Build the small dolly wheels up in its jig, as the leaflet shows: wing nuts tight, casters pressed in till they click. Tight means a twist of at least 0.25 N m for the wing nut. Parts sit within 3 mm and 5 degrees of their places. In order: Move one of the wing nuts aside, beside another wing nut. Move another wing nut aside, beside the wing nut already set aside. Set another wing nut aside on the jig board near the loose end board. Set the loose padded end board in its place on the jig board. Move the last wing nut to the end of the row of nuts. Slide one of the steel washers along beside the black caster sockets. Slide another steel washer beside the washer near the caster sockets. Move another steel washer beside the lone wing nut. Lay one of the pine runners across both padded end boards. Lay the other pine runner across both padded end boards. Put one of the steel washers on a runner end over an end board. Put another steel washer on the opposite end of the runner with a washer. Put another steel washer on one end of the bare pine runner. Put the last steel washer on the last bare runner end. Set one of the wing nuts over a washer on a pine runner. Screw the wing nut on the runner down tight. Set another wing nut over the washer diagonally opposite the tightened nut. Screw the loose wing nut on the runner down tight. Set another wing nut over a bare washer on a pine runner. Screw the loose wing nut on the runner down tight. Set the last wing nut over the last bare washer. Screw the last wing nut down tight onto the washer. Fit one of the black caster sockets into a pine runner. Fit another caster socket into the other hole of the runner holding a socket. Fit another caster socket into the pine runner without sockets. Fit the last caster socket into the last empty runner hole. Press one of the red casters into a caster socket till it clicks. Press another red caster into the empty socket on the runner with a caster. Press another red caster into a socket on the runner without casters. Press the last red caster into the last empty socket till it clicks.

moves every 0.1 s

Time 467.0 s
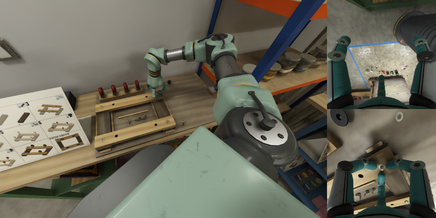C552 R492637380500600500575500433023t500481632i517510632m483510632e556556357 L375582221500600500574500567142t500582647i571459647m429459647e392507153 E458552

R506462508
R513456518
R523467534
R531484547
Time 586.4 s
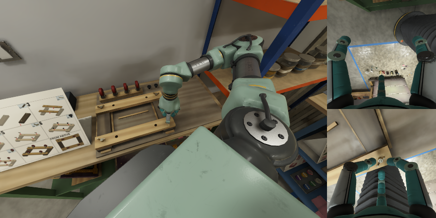C552 R510628331499600500581501442030t500477647i520511646m480512646e577556350 L375583221500600500574500567142t500582647i571459647m429459647e391507154 E458552

hold
hold
hold
hold
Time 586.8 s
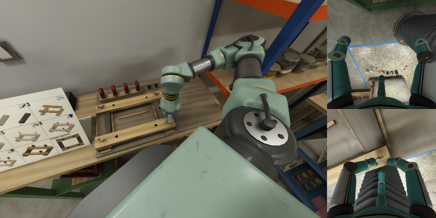C552 R511628331500600500582500443030t500477647i520511646m480512646e577556350 L375583221500600500574500567142t500582647i571459647m429459647e391507154 E458552

hold
R500499499
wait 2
R500499500
hold
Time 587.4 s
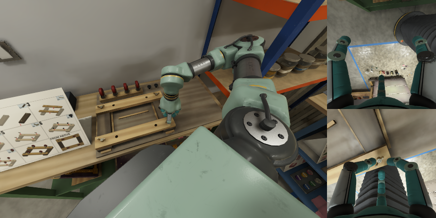C552 R510628331500600500582500443030t500477647i520511646m480512646e577556350 L375583221500600500574500567142t500582647i571459647m429459647e391507154 E458552

hold
hold
R501501499500509500500t500504498i495498498m504497498
R501504499500517500500t500517492i480488489m520488489
R501508499500523500500t500505498i495497498m505497498
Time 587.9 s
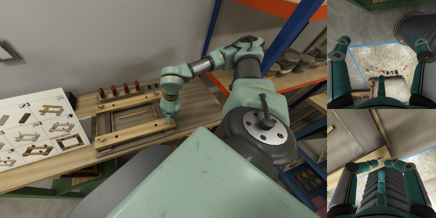C552 R510628331500600500577500436017t500483644i514508644m486508644e577556350 L375583221500600500574500567142t500582647i571459647m429459647e391507154 E458552

R501511499500523500500t500515493i481489489m518489489
R501514499500519500500t500492504i508505505m492505505
R502515499500514500500i510506506m491506506
R501511498500513500500t500490505i511507506e495504501
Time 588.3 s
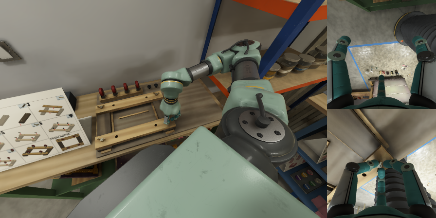C552 R511633331500600500559500419013t500484645i512507644m488507644e577559350 L375583221500600500574500567142t500582647i571459647m429459647e391507154 E458552

R501505498500513500500t500500502i501501503m498501503
R501504499500510499500t500503501
R502503500t500505500m497501504
Rt500506498i492495496m500499501
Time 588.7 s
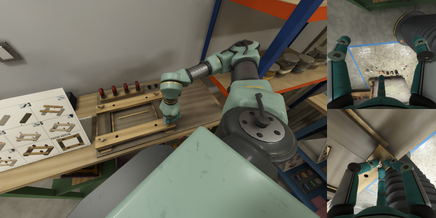C552 R510634331500600500549500413013t500483647i513508647m491506643e576560351 L375584221500600500574500567142t500582647i571459647m429459647e391508155 E458552

R502504501500503500500t500505497
R502504499500516500500t500506497i494496496m501498500
R502503498500530500500i497498499
R502503497500541499500m501497501
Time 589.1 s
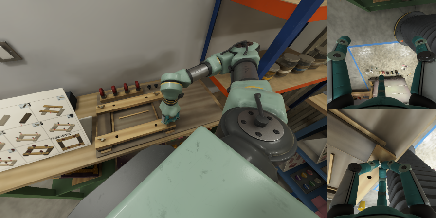C552 R510634330499600500529500404005t500486646i507503643m493508642e576560351 L375583221500600500574500567142t500582647i571459647m429459647e391508154 E458552

R502503497500545499500t500505498i497499499m501496500
R502503496500543499500t500507497i496498498m501495500
R502503496500537499500t500508497i494498497m500493500
R503503497499525499500t500510496i493498496m499491499
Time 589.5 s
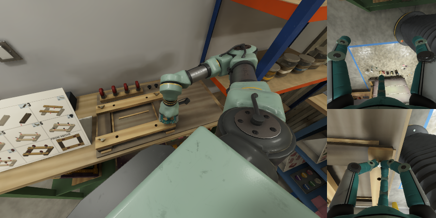C552 R509634330499600501481501402007t500484646i508501644m500510641e576563350 L375583221500600500574500567142t500582647i571459647m429459647e392508154 E458552

R504503497499513499500t500511495i492498495m499491499
Rt500512495i490498495m499490499
Rt500513494i489498494m499490498
Rt500514494i488497494m500489498
R505503497499503499500t500514493i487496493m501488497
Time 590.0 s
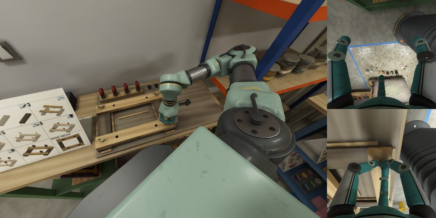C552 R509634330499600501475500403007t500484646i509501644m501510640e576564350 L375583221500600500574500567142t500582647i571459647m429459647e392508154 E458552

R505503497499511499500
R504503496499519499500i488497493m499489498e498502501
R504503496499517499500t500513494i489498494m498490499e498502501
Ri489498495m496491500e498501501
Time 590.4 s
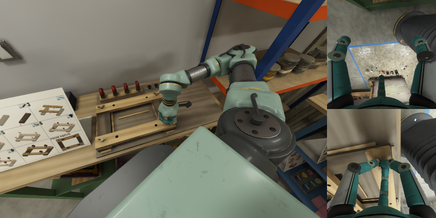C552 R509634329499600501461500408008t500484647i509501644m502510640e576563351 L375583221500600500574500567142t500582647i571459647m429459647e392507154 E458552

R505503496499504499500t500513494
hold
hold
R506502497499492499500t500509496i492499496m498497501
R506501497499484499500t500503499i497500499m499498501
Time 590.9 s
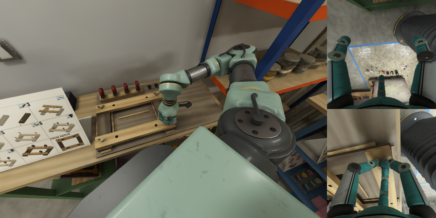C552 R509634329499600501461501408008t500484647i509501644m502510640e576563350 L375583221500600500574500567142t500582647i571459647m429459647e392507154 E458552

R506501497499484499500t500499500i501500500m499500500
R506501497499489499500t500497500i502501500m499501500
R506501498499482499500t500496500i503503500m498502499
R505500499499470499500t500496500i504503500m496502500
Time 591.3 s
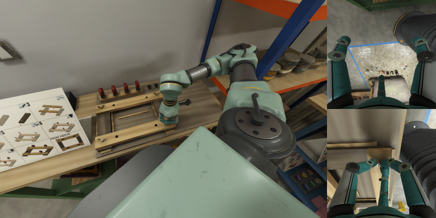C552 R510634329500600500476500403011t500481647i511501644m501511640e576562350 L375583220500600500574500567142t500582647i571459647m429459647e392507154 E458552

R504499501500464500500t500495500i507507502m489503504
R503498501500467500500t500495499i507507502m485501505
R502491502500477500500t500499500i506507502m486500505
R501485501500486500500m490499503
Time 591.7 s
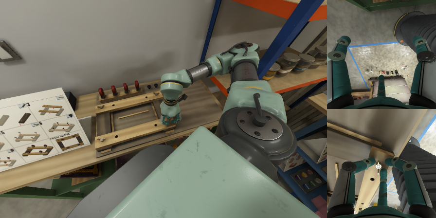C552 R511634330500600500518500402026t500475646i518508646m487512644e576561350 L375583221500600500574500567142t500582647i571459647m429459647e391507154 E458552

R500480500500492500500i502503501m494499502
R501481499500495500500t500501500m496500501
R501486499500497500500
hold
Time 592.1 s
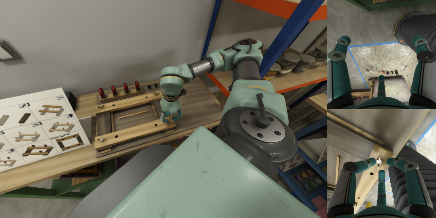C552 R511628330500600500526500403030t500477647i520511646m481512646e577558350 L375583221500600500574500567142t500582647i571459647m429459647e391507154 E458552

hold
hold
R496496509t500496500i504502500m496502500
R492493520500499500500e496491503
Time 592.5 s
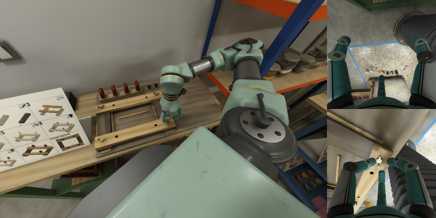C552 R510627331500600500526500403031t500476647i520512646m480512646e577558350 L375583221500600500574500567142t500582647i571459647m429459647e391507154 E458552

R484493537i503502500m497501500e491490505
R479495550e486494506
R474498561500499500500e479496509
R473499566
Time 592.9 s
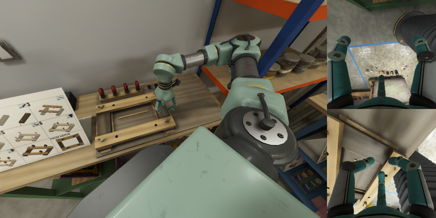C552 R504625346500600499527499404038t500473647i523513647m477513646e573555352 L375583221500600500574500567142t500582647i571459647m429459647e391507154 E458552

R472500569501498500500
R471499569
R471499569
R471500568501499501500
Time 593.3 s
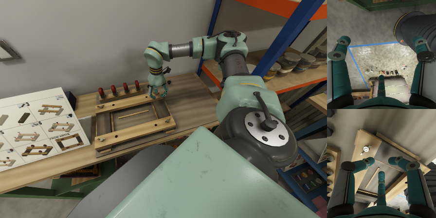C552 R493625371501600499529499404038t500473647i523513647m477513646e561554356 L375582221500600500574500567142t500582647i571459647m429459647e392507154 E458552

R472501568
R472503567501498500500
R475507561
R478510553
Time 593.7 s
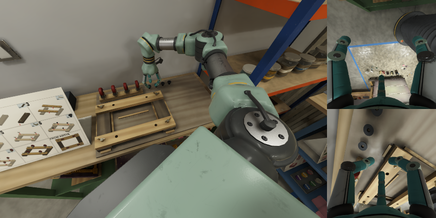C552 R483626394500600499531499405038t500473647i523513647m477513646e542555358 L375582220500600500574500567142t500582647i571459647m429459647e392507153 E458552

R484514541
R489517528
R495516515
hold
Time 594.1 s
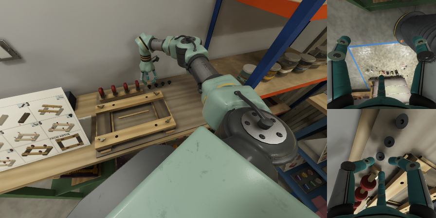C552 R479632406501600499531499405038t500473647i523513647m477513646e527560357 L375582220500600500574500567142t500582647i571459647m429459647e392507153 E458552

hold
R501499499
hold
hold
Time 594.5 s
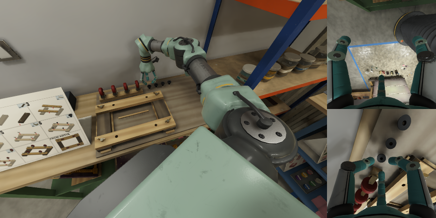C552 R479633407500600500531500405038t500473647i523513647m477513646e526560357 L375582220500600500574500567142t500582647i571459647m429459647e392507153 E458552

R500507499
R501518499500499501500
R501526499
R502525498
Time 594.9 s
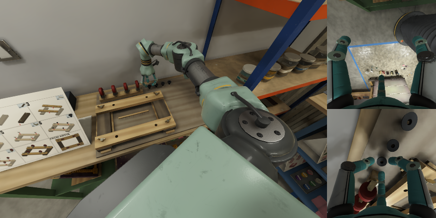C552 R478639407500600500531500405038t500473647i523513647m477513646e525564356 L375582220500600500574500567142t500582647i571459647m429459647e392507153 E458552

R501517499
hold
R501502499
Rt500501500i499500500
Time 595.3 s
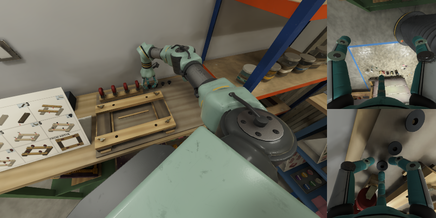C552 R478643407500600500531500405038t500473647i523513647m477513646e524566356 L375582220500600500574500567142t500582647i571459647m429459647e392507153 E458552

Rt500505500i496498500m504498500
hold
Rt500505500i496497500m504498500
Rt500504500i496498500m504498500
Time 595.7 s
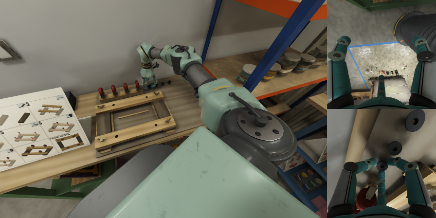C552 R478643407500600500531500405028t500478647i519511647m481511646e524567356 L375582220500600500574500567142t500582647i571459647m429459647e392507153 E458552

Rt500513494i484491492m515491492
R501498498t500502500i498499500m502499500
R501494498t500509496i489494494m511494495
R502489498t500515493i481489489m519489490
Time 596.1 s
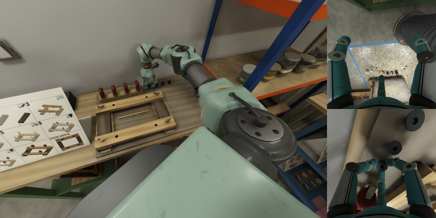C552 R478642407500600500532500405022t500482646i517510646m483510646e524566356 L375582220500600500574500567142t500582647i571459647m429459647e392507153 E458552

R502484498t500519490i477487485m523487486
R502483499t500516492i479488488m520489488
R501486499t500514493i481489489m518490489
R501491499t500513494i482490490m517491490
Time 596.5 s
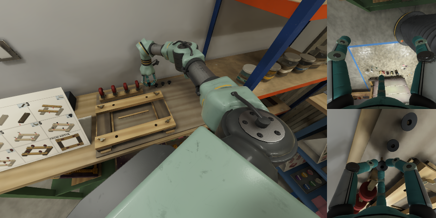C552 R478638407500600500531500405020t500482646i516510646m484508645e526563356 L375582220500600500574500567142t500582647i571459647m429459647e392507153 E458552

R501496498t500512494i483490491m516493491
hold
hold
R501497498
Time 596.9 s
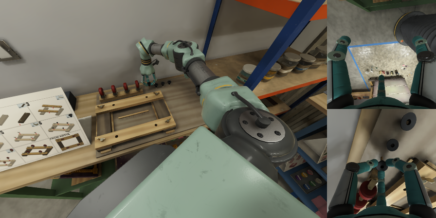C552 R478637407500600500531500405021t500482645i517510646m484508645e526563356 L375582220500600500574500567142t500582647i571459647m429459647e392507153 E458552

R500486496
R498474490
R493467473
R487470454i483489490m517494491
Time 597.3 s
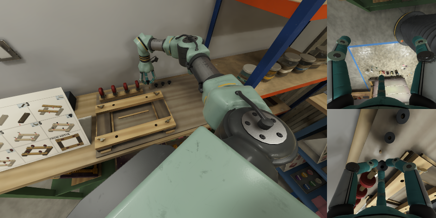C552 R477629402500600500531500405021t500482645i517510646m484509645e530559357 L375582220500600500574500567142t500582647i571459647m429459647e392507153 E458552

R481479437
R478489427
R476496423
R475498422i481491489m516491491
